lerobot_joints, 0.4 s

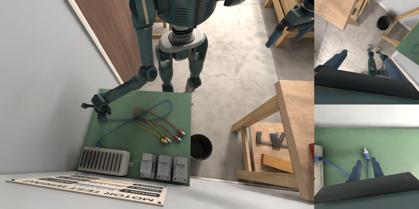R joints 33 4 57 87 -37 -91 31, 370 -587 56, -2 -33 -94, -100 7 0, 30. L joints -24 126 38 115 123 -84 43, 374 283 371, 0 0 -100, 0 -100 0, 110. Torso joints 507. Base. Camera 718 -259 838, -41 0 -91, 22 97 -10
{"right_j1.pos": 32.8, "right_j2.pos": 4.0, "right_j3.pos": 56.5, "right_j4.pos": 86.9, "right_j5.pos": -36.5, "right_j6.pos": -91.1, "right_j7.pos": 31.2, "right_grip.pos": 27, "left_j1.pos": -24.2, "left_j2.pos": 125.7, "left_j3.pos": 38.1, "left_j4.pos": 115.4, "left_j5.pos": 122.7, "left_j6.pos": -83.9, "left_j7.pos": 42.7, "left_grip.pos": 100, "t1.pos": 507.1, "forward.pos": 0.0, "left.pos": 0.0, "turn_left.pos": 0.0}

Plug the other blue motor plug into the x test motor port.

{"right_j1.pos": 30.5, "right_j2.pos": 5.2, "right_j3.pos": 58.0, "right_j4.pos": 81.6, "right_j5.pos": -33.4, "right_j6.pos": -85.4, "right_j7.pos": 30.2, "right_grip.pos": 27, "left_j1.pos": -24.2, "left_j2.pos": 125.7, "left_j3.pos": 38.1, "left_j4.pos": 115.4, "left_j5.pos": 122.7, "left_j6.pos": -83.9, "left_j7.pos": 42.7, "left_grip.pos": 100, "t1.pos": 507.1, "forward.pos": 0.0, "left.pos": 0.0, "turn_left.pos": 0.0}
